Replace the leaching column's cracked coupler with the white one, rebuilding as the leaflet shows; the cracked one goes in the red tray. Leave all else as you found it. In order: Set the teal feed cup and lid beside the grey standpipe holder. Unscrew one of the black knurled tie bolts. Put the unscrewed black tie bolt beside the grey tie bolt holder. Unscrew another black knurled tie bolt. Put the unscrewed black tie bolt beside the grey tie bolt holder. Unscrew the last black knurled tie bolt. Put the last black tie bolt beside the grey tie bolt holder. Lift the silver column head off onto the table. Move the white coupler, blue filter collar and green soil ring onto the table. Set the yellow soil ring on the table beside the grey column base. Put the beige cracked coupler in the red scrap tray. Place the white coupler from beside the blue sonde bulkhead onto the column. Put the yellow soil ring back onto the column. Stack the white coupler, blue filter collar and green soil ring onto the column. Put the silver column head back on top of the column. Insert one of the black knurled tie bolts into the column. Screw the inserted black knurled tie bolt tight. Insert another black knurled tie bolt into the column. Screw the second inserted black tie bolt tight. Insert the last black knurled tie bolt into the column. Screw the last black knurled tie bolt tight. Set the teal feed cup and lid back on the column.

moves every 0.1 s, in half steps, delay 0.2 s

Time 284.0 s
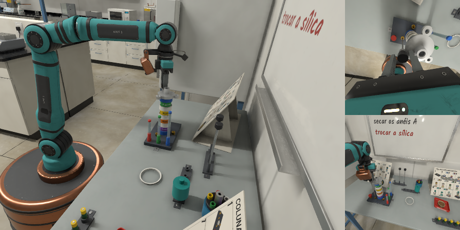C529 R494588474500600500524500403036

R498498499500372500500
R497498500500372500500
R497498500500372500500
R498498501500370500500
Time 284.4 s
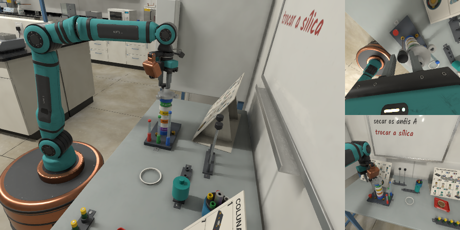C529 R494588474500600500581500442036

R498498501500370500500
R498496500500370498500
R498496500500372498500
R498496499501372498500
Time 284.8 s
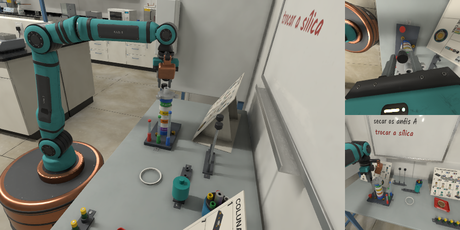C529 R494589474499600500598501519036

R498498499500372500500
R497498500500370500500
R497498500500370500500
R498498501500370500500
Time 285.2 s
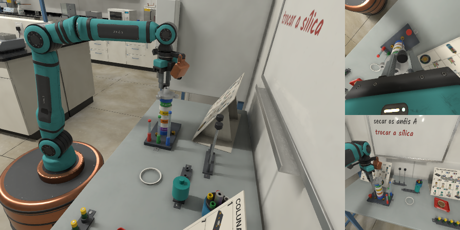C529 R494588474500600500555500584036

R498498501500372500500
R498498500500372500500
R498498500500372498500
R498498499501372498500
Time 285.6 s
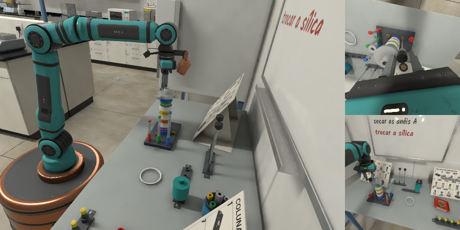C529 R494588474500600500477500597036

R498498499502370501500
R497498500501370501500
R497498500500370500500
R497496499500372500500
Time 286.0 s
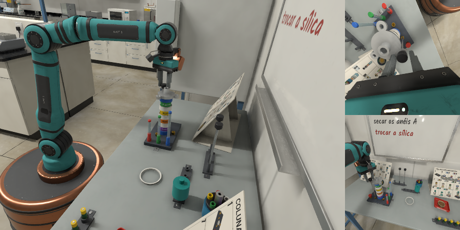C529 R494588474500600500414500551036

R498496499500372500500
R498498500500372500500
R498498500500372500500
R497498501500370500500
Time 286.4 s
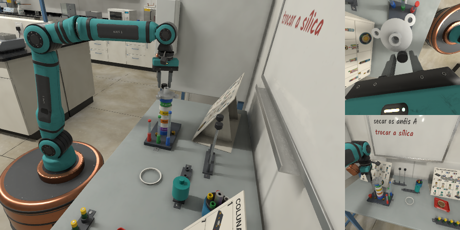C529 R494588474500600500404500474036

R497498501500378500500
R499498501500416500500
R498498501500458500500
hold
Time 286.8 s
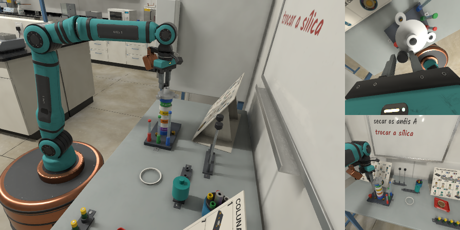C529 R494589474500600500450500413036

R497498499
hold
R497496499500502500482
hold
R498498501500510500500
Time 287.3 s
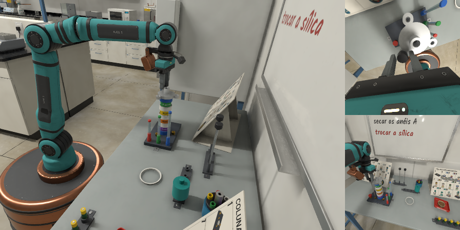C529 R494588474500600500459500409036

R498498501500546500500
R498498501500588500500
R498498501500618500500
R498498501500628500500
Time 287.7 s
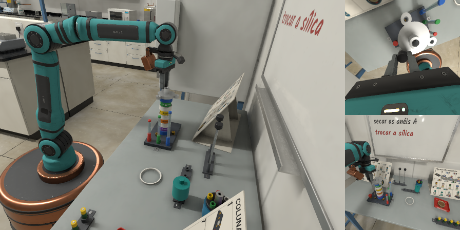C529 R494588474500600500451500413026

R497498500500630500500
R498498499500630500500
R498498499500630500500
R498498500500630500500
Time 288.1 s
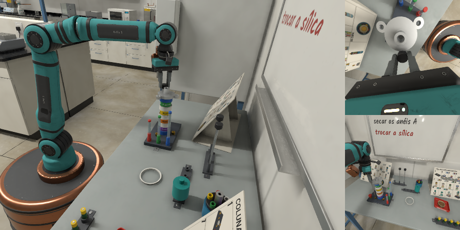C529 R494588474500600500405500470026

R498498500500630500500
R498498501500630500500
R497498499500630500500
R497498500500628500500
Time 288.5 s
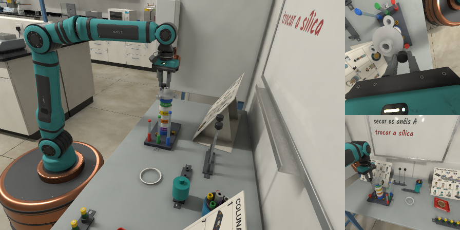C529 R494588474500600500413500549026

R497498500500628500500
R497498501500628500500
R496498501500630500500
R496498502500630500500
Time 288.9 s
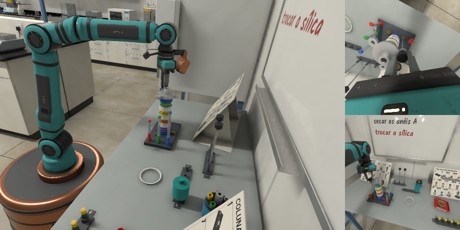C529 R494589474500600500475500597026

R496498501502630500500
R496498501502630499500
R497498502500630500500
R497498503500630500500
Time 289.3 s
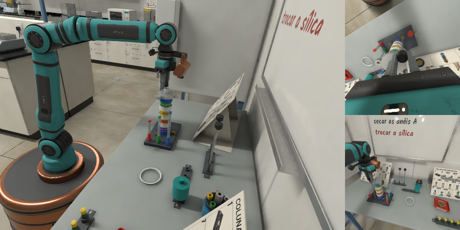C529 R494589474500600500553500585026

R496498502500628500500
R497498501500628500500
R498498502500630500500
R498498502500630500500
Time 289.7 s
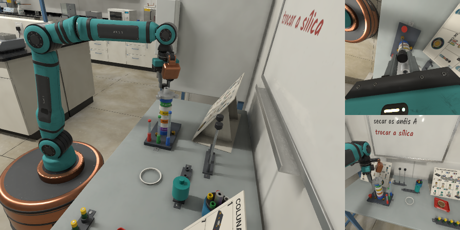C529 R494589474500600500598500521026

R498498502500630500500
R499498503500628500500
R498498501500630500500
R499498501500622500500
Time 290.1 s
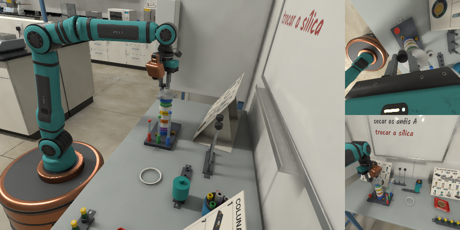C529 R494589474500600500583500444026

R499498502500584500500
R499498502500542500500
hold
hold
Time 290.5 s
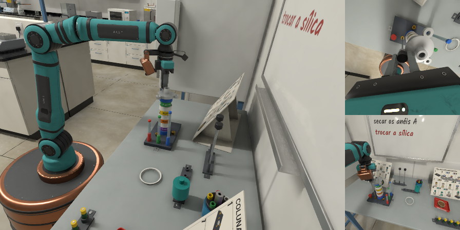C529 R494589474500600500524500403026

hold
R498498500500500500500
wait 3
R498498502500498500510
R500498502500488500500
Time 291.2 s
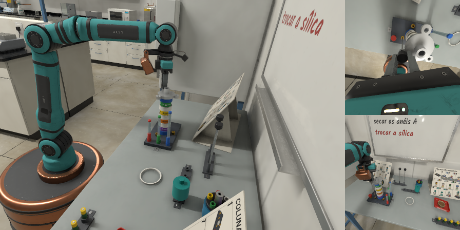C529 R494589474500600500518500402026

R498498502500452500500
R498498500500410500500
R498498499500382500500
R498496499501372498500
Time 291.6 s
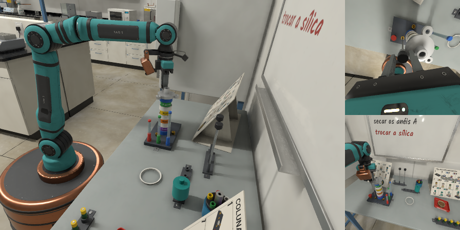C529 R494589474500600500527500404036

R497496500501370498500
R497496500499370499500
R498498501499370498500
R498498501500370500500
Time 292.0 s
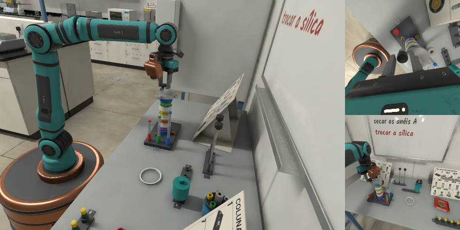C529 R494589474500600501586500449036

R498498500500370500500
R498498500500372500500
R498498499501372498500
R497498501501372498500
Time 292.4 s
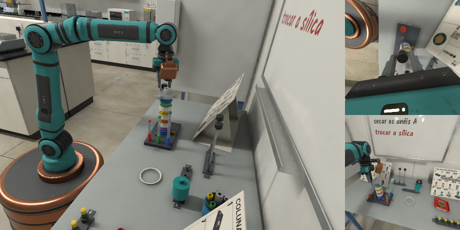C529 R494589474499600500596500528036

R497498500500370500500
R497498500500370500500
R497498499500370500500
R498498499502370499500
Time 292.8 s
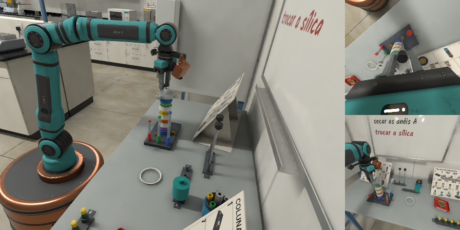C529 R494589474500600500547500588036

R498496500500370498500
R498498500500370498500
R497498501500372500500
R497498501500372500500
